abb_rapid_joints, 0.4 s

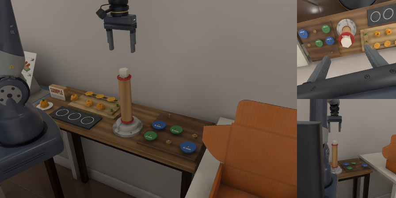R joints 9 17 82 0 81 145, 461 -62 374, 0 0 -100, -44 90 0, 80. Torso joints 545. Camera -52 -792 648, 58 65 -49, 74 -67 -2
MoveAbsJ [8.9,16.9,81.6,0.0,81.3,144.9], vmax, fine, tool0;
g_MoveTo 80.2;
Set_torso [545.3];

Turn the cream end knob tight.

Stop;
